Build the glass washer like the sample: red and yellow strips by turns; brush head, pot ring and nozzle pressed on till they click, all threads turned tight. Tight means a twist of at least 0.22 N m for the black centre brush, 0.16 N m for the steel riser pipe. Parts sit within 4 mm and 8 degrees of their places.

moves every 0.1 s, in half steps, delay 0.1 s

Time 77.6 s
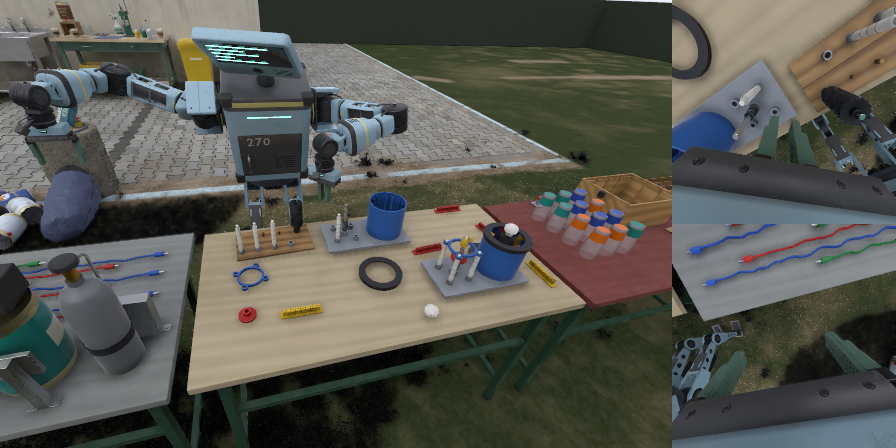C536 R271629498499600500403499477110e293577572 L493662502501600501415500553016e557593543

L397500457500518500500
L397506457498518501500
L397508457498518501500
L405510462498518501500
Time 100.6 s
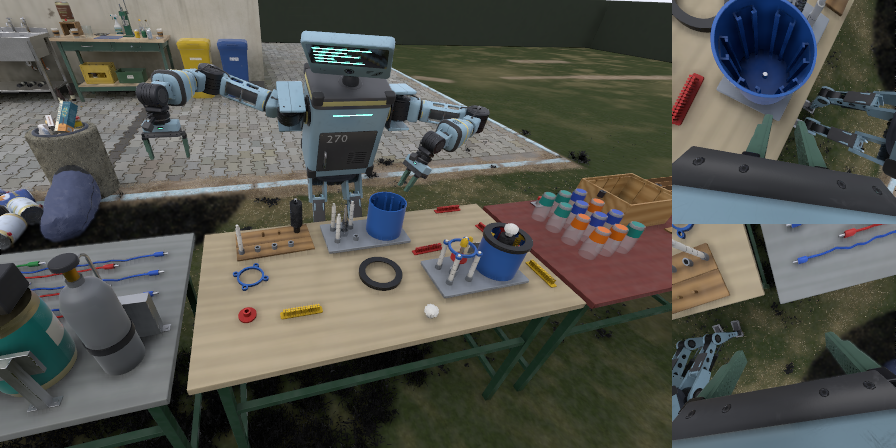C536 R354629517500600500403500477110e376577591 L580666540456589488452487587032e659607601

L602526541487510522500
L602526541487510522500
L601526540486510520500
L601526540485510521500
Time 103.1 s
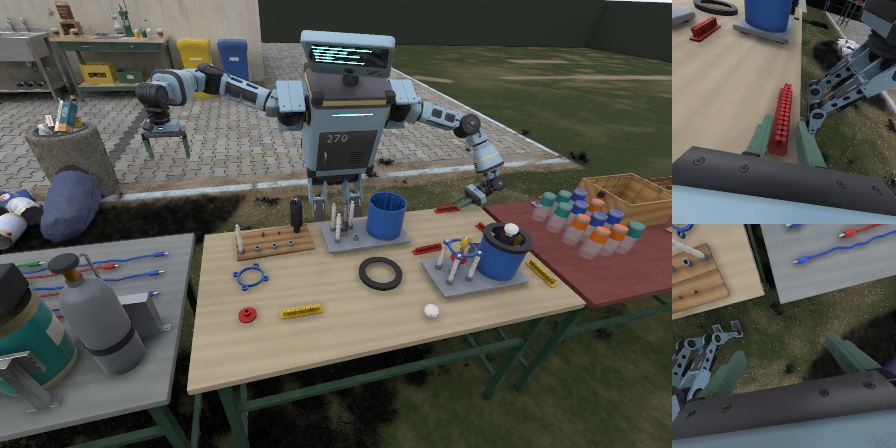C536 R354629517500600500403500477110e375577591 L652704570414547478475499597032e658621615

hold
L500500500502500499476
hold
L500500500500500500500
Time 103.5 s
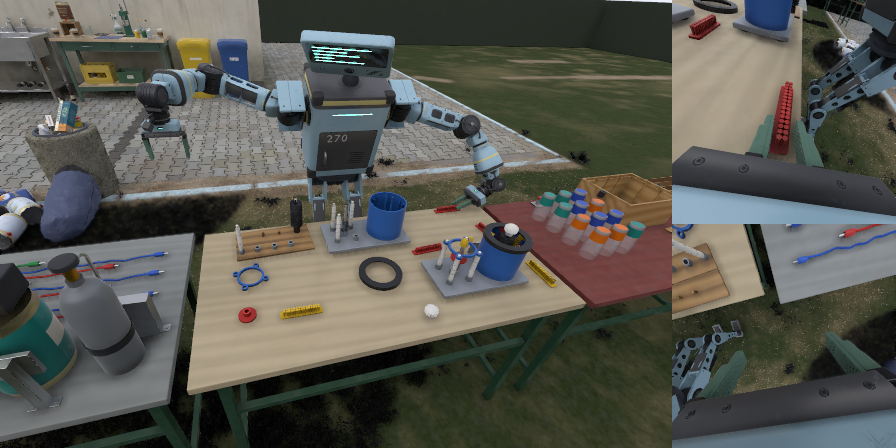C536 R354629517500600500403500477110e375577591 L652704570415547478475498597021e658621614

hold
hold
L500500500500500500495
L500500500500500500504
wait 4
L501470502
L501438502
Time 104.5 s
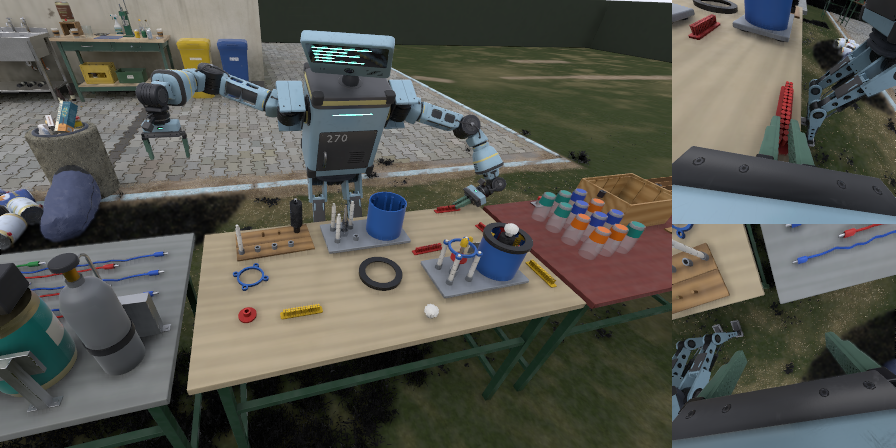C536 R354629517500600500403500477110e375577591 L652704570414547479475498597013e658621615

L497408499
L493388497499502498500
L482386490495504491500
L467392480491504485500
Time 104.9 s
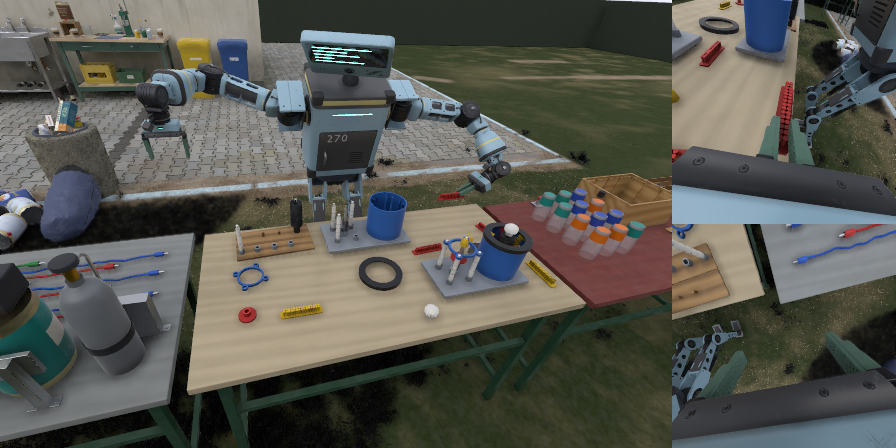C536 R354629517500600500403500477110e375577591 L652683570415549478475500597013e659611627

L449406465486506476500e485474572
L435422455482508466500e485488556
L423438446480512459500e488496538
L415450441480514456500
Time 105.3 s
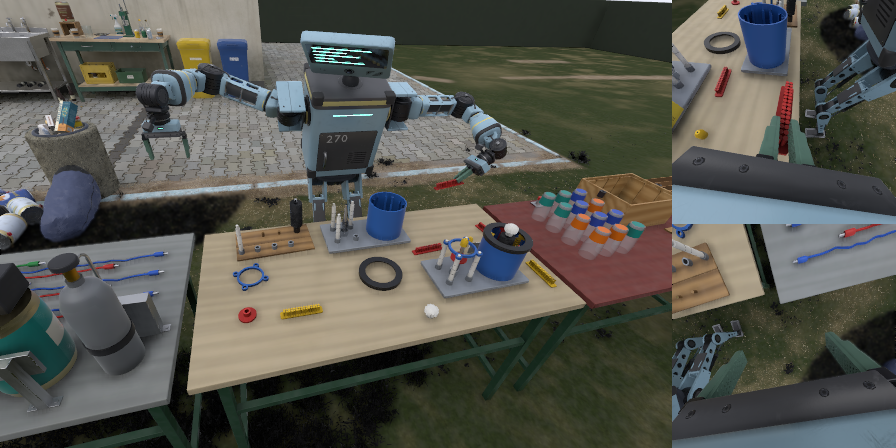C536 R354629517500600500403500477110e375577591 L640664561427564476482516597013e656605643

L413460441482516455500
L414462439481516453500
L414462439483518452500
L414460439485520453500
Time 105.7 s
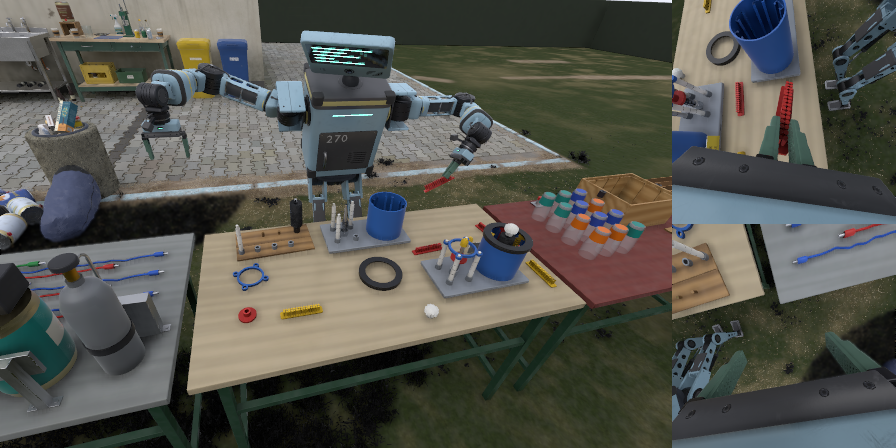C536 R354629517500600500403499477110e375577591 L621654548450582473503533594013e657604641

L416460438488520453500
L418460437488520453500
L416460438490522452500e497480341
L416458438493522450500e474462322
